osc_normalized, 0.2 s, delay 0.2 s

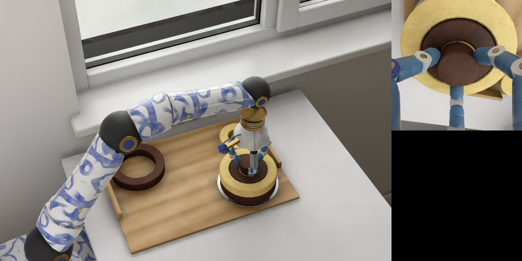R 602 -63 96, 1 0 -100, 47 89 1, 44, tips 0 -29 146, 26 15 146, -26 15 146. Base. Camera -134 -906 1379, 39 57 -72, 82 -57 -1

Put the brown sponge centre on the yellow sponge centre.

[0.001, 0.001, 0.007, 0.000, 0.000, 0.000, 0.36, 0.000, -0.023, 0.004, 0.030, 0.017, 0.005, -0.029, 0.016, 0.004, 0.000, 0.000, 0.000]
